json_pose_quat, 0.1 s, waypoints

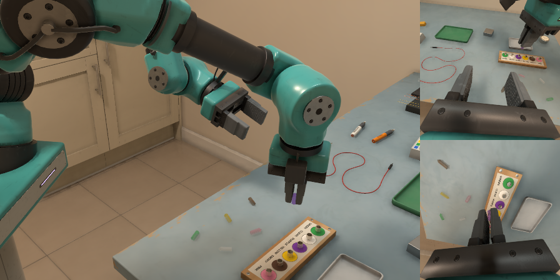R 746 -72 116, 1 11 -99, 98 -17 -1, 7. L 656 110 159, 82 -45 -35, -52 -85 -13, 59. Camera 683 -708 559, -12 87 -48, 99 14 0
{"right": {"position": [0.746, -0.072, 0.116], "rotation": [0.038, -0.765, -0.642, -0.039], "gripper": 0.007}, "left": {"position": [0.656, 0.110, 0.159], "rotation": [0.103, 0.781, -0.257, 0.560], "gripper": 0.059}}

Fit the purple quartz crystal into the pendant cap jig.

{"right": {"position": [0.754, -0.096, 0.095], "rotation": [-0.032, -0.719, -0.691, -0.065], "gripper": 0.000}, "left": {"position": [0.655, 0.113, 0.160], "rotation": [0.102, 0.782, -0.253, 0.560], "gripper": 0.070}}
